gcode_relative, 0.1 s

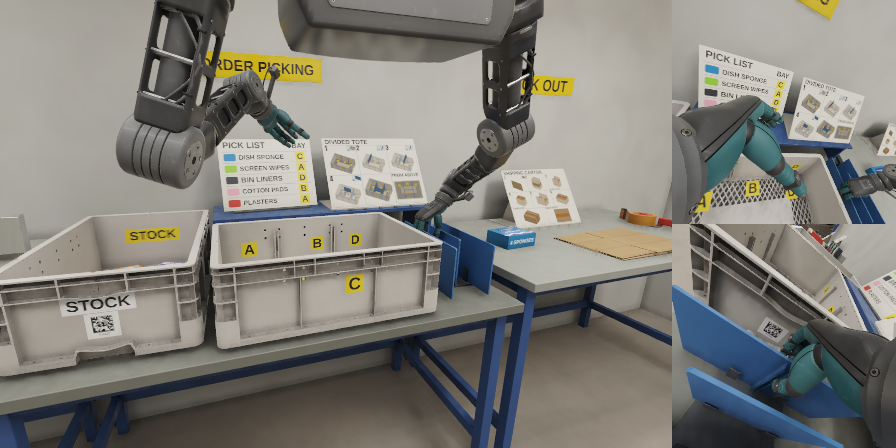R 432 -383 145, 0 -1 -100, 5 100 -1, 30, tips 15 24 124, 24 69 125, 6 69 125, -10 40 66. L 451 55 489, 6 -80 -59, -99 -11 6, 96, tips 15 12 123, 21 -106 124, 4 -106 125, -13 -107 122. Base. Camera -553 257 497, 92 -29 -25, -30 -95 1

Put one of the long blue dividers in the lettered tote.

T1 G91 G1 X0.0 Y0.0 Z0.0 A0.0 B0.0 C0.0 S21.3
